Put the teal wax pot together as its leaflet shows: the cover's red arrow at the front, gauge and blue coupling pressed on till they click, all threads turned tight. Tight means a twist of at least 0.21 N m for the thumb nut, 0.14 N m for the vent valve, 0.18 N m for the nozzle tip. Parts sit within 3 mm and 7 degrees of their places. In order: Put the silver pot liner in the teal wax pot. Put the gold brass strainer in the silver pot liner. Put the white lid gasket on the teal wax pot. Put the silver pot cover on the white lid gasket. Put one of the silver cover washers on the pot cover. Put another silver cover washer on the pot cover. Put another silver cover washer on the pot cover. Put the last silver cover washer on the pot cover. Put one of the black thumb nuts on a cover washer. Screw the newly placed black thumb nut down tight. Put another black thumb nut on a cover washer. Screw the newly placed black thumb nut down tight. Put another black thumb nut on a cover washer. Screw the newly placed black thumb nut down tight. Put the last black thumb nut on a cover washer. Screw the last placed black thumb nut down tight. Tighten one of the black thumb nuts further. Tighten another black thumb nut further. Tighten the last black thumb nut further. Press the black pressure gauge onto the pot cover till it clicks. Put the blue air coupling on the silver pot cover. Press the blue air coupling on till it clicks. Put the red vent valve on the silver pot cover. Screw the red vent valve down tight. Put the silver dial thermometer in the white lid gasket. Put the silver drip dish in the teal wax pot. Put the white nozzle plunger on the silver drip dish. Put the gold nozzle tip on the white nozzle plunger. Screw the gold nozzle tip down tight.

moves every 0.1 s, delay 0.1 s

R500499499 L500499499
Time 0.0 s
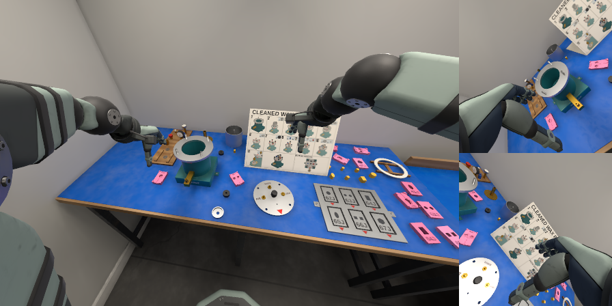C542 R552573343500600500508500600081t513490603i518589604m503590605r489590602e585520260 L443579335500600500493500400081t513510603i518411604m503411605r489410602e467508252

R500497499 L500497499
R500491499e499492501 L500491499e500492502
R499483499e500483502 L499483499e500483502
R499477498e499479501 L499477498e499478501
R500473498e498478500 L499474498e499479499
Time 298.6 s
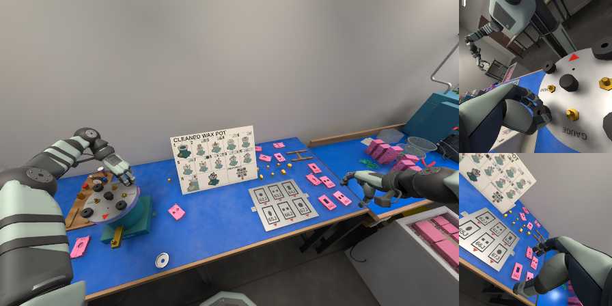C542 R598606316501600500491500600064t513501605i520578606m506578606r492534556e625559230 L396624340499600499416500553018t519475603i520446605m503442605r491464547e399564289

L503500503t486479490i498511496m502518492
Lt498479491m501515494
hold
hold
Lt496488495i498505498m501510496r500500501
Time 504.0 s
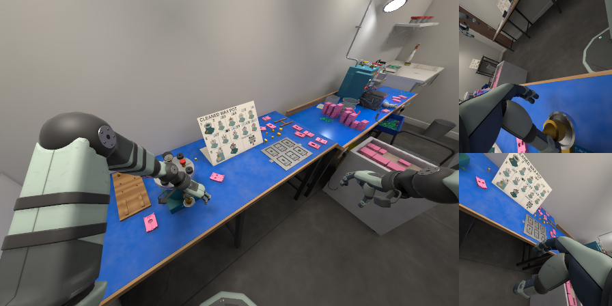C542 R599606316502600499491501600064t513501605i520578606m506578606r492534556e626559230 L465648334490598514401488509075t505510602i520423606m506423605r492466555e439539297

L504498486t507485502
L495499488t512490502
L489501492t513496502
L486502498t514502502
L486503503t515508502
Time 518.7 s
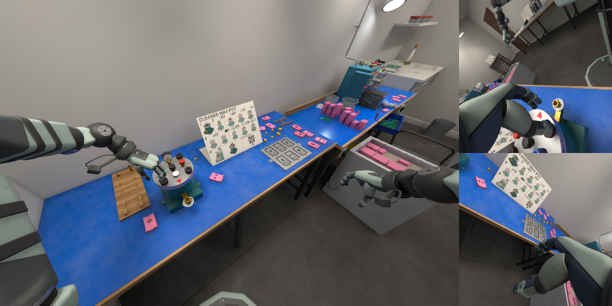C542 R598606316501600500491501600064t513501605i520578606m506578606r492534556e625559230 L432607331499600499400499497032t513483604i520438605m505438605r492466555e418524277

hold
hold
hold
hold
hold
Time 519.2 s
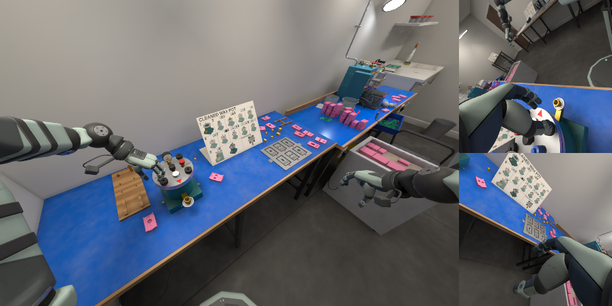C542 R598606316501600500491501600064t513501605i520578606m506578606r492534556e625558230 L432607331500600499400500495032t513483604i520438605m505438605r492466555e417524276

hold
hold
hold
hold
hold
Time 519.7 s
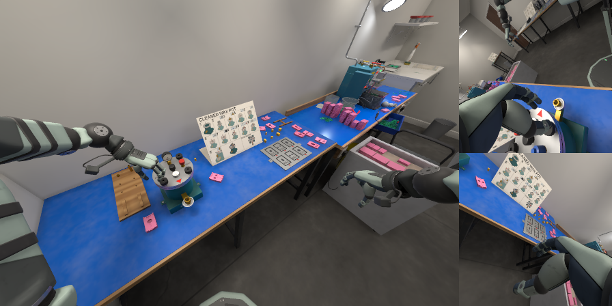C542 R598606316501600500491501600064t513501605i520578606m506578606r492534556e625558230 L432607331500600499400500495032t513483604i520438605m505438605r492466555e417524276

done
